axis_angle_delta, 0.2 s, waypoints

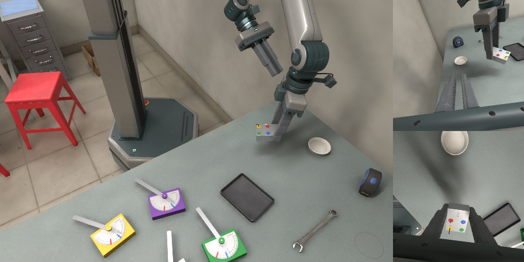R 545 -617 105, -14 -5 -99, -8 -100 6, 50. L 565 -401 170, 53 -66 -53, -80 -60 -4, 14. Camera 334 -1219 769, -4 67 -74, 100 4 -2

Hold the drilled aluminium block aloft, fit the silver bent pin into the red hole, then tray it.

right position: -1.7 -3.7 -0.4; rotation: 0.00 0.18 0.98 11.2; gripper: 4.0
left position: 0.0 0.0 0.0; rotation: -0.95 0.19 -0.25 0.3
